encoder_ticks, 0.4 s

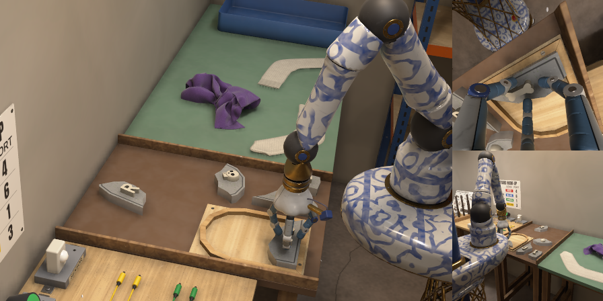R joints -35 31 -11 136 13 17 -17, 340 120 56, -2 -5 -100, 87 49 -4, 41, tips 0 -29 147, 25 14 147, -24 14 147. Torso joints 580. Base. Camera 322 1435 1083, 12 -84 -53, -98 -19 9
1651,2399,1923,3593,2197,2238,1860,41,0,-29,147,25,14,147,-24,14,147,580,0,0,2048

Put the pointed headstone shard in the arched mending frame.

1714,2304,1899,3636,2149,2282,1681,48,0,-32,147,29,16,147,-28,16,147,579,0,0,2048
